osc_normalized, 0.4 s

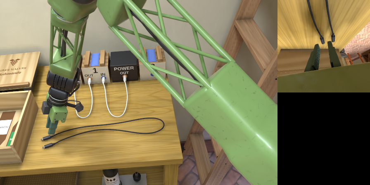R 899 203 893, 13 41 -90, -96 29 -1, 25. Base. Camera 141 390 1697, 57 -47 -68, -67 -74 -5

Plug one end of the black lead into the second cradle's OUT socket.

[0.047, 0.059, -0.154, -0.019, 0.017, -0.079, 0.53, 0.000, 0.000, 0.000]
